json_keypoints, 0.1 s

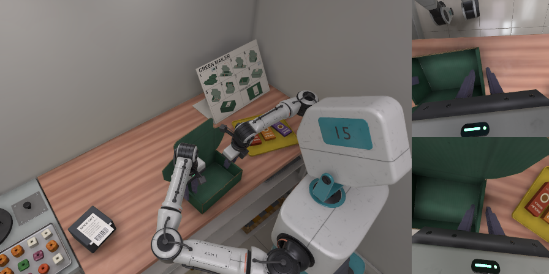R 476 -71 68, 25 -5 -97, -3 -100 5, 34. L 487 158 73, 0 0 -100, 3 100 0, 34. Base. Camera 2 571 1108, 47 -48 -74, -72 -69 0
{"right": {"points": [445.9, -64.9, 183.6, 477.2, -44.7, 66.4, 475.6, -98.2, 69.0]}, "left": {"points": [486.5, 158.6, 193.1, 487.7, 184.9, 73.0, 486.0, 131.3, 73.2]}, "base": [0.0, 0.0, 0.000]}

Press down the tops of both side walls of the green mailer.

{"right": {"points": [447.2, -64.3, 211.9, 478.8, -39.4, 95.7, 477.2, -93.0, 96.1]}, "left": {"points": [487.0, 153.5, 218.6, 488.2, 179.9, 98.5, 486.6, 126.3, 98.6]}, "base": [0.0, 0.1, 0.000]}
